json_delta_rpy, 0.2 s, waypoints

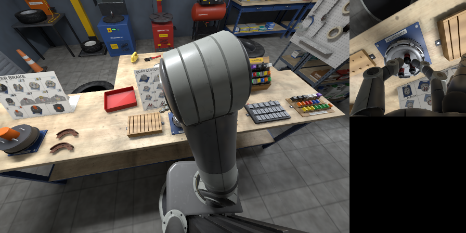R 467 95 129, 0 0 -100, 34 94 0, 18, tips 0 -22 176, 30 125 157, 0 20 178, -30 124 158. Camera 13 154 745, 58 -2 -82, -4 -100 0

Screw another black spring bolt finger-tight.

{"arm": {"position": {"x": -0.2, "y": -0.4, "z": -2.3}, "rotation": {"roll": 0.1, "pitch": -0.1, "yaw": -0.1}, "grip": 0.00, "thumb": {"thumb_x": 0.0, "thumb_y": 4.8, "thumb_z": 0.0}, "middle": {"middle_x": 0.0, "middle_y": -4.4, "middle_z": 0.0}, "ring": {"ring_x": 0.0, "ring_y": 0.5, "ring_z": -0.3}}}
